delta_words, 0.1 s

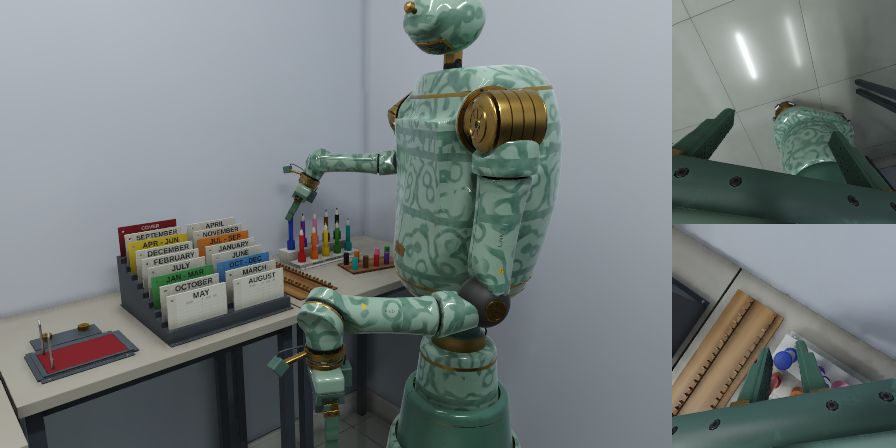R -159 360 1679, -49 87 2, 6 1 100, 28. L -23 547 793, 0 100 0, -18 0 98, 110. Base. Camera 1321, 0 23 97, 100 1 0

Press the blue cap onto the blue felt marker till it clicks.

R up 1 tipaway 0 L right 0 B500500500
